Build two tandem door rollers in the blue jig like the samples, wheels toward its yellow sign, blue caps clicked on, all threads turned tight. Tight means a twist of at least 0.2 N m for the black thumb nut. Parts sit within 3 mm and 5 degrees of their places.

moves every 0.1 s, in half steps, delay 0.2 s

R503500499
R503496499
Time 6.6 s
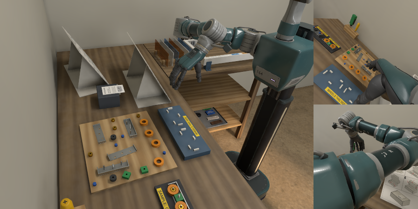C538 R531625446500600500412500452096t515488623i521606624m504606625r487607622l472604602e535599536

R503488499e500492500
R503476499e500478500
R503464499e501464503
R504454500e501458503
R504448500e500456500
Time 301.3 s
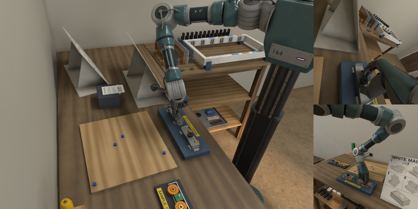C538 R525678465501600500505500600028t515525624i524568625m507569625r490540563l479539558e508577497

R504500500500432502500r500500502e499502492
R502500500500460500500
hold
hold
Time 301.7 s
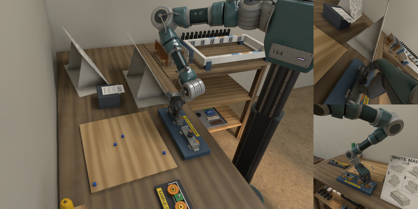C538 R526678466500600500458500591029t515525624i523569626m507569625r490540565l478539559e508578496

hold
R502498498500506502500t500504500i500495500m500495500
R502498496502514502500
R502500496502528500500i500495500
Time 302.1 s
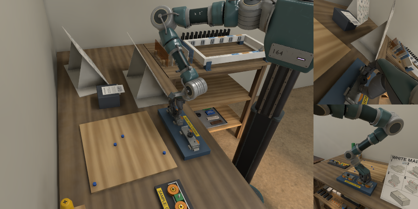C538 R526678465500600500457500590027t515526624i523568626m507568625r490540566l478539560e508578496

R502500498500542500500t500499500i500499500m499500500
R502500500500568500500t502511497i499494498m499495498r500500499l501500499
R502502500500594500500t503521493i499489496m499490496r500500497l501500497
R502502500500608500500t502513497i499493498m500494498
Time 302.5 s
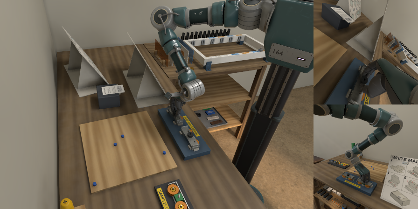C538 R525678465500600500478500598022t515528624i524565626m506565625r490540566l478539560e508578496

R502500500500610502500t503514496i499492498m500494498r500500497
R502502500500610500500t505517495i498492497m500493497r500500497l500500498
R502502500500610500500t507518494i498491497m500491496l501500498
R502502502500610500500t509521494i498489497m500489496r500500497l501501498e516478544
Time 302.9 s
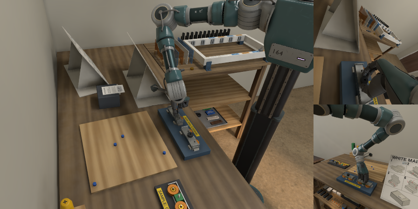C538 R525678465499600500551500586018t511530623i524563625m506564625r490540562l479539557e510576501

R504502500500610500500t510522493i498489497r500501497l500501498
R504500500498610500500m499488496l500500498
R504500500498608502500t511519494i498492498m499489496r500501497l500500498
R502500498500594502500t512515496i498494498m499491497l500501498
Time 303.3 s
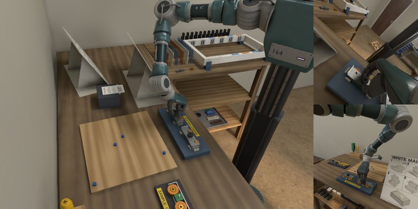C538 R525679466500600501597500526016t509532623i525561625m507564625r490540559l479540554e514571511

R502500498500574500500t514512497i498497499m500492497r500501498l500501498
R500502496498544500500t513509498i498499499m500493497
Rt511506499i498500500m499494498r499502499l500501499
Ri499501500
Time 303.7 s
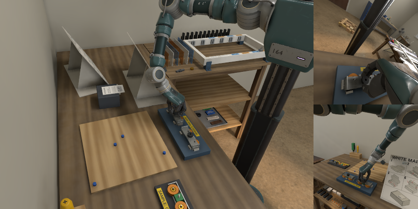C538 R525679467501600501593500464016t516531624i524559624m507566625r490541556l478541551e518567518

Rt499507498i499500500m499490496
R499500492m500492497
R499498494500502502500t500502499i500499500m500497499
R498498496500506502500t500499500i500501500m500501501r500499500
